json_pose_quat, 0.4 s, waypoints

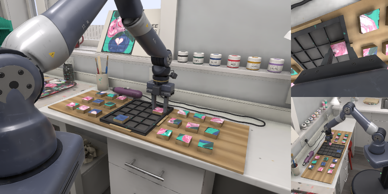R 488 -329 39, 1 0 -100, -50 -87 0, 44. Base. Camera -275 -266 381, 94 0 -35, 0 -100 1
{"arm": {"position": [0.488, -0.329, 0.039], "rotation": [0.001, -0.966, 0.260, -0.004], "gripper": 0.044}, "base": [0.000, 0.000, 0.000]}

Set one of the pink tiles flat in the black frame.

{"arm": {"position": [0.487, -0.330, 0.038], "gripper": 0.056}}
